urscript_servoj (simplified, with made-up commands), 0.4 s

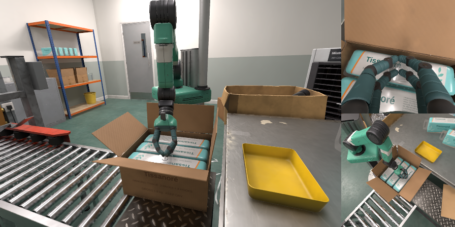R joints -59 50 137 0 -46 90, 307 416 781, 32 54 -77, 86 -51 0, 0, tips 18 -6 146, 18 7 146, -18 8 147, -18 -8 147. Torso joints 767. Camera 522 920 1124, -41 -85 -32, -89 45 -3
servoj([-1.0343, 0.8695, 2.3868, 0.0010, -0.8012, 1.5662])
rq_move(255)
set_thumb([0.018, -0.006, 0.146])
set_index([0.018, 0.007, 0.146])
set_middle([-0.018, 0.008, 0.147])
set_ring([-0.018, -0.008, 0.147])
set_torso([0.767])

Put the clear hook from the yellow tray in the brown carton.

servoj([-1.0347, 0.9006, 2.3786, 0.0015, -0.8245, 1.5665])
set_thumb([0.018, -0.004, 0.145])
set_index([0.018, 0.003, 0.144])
set_middle([-0.018, 0.003, 0.144])
set_ring([-0.018, -0.003, 0.144])
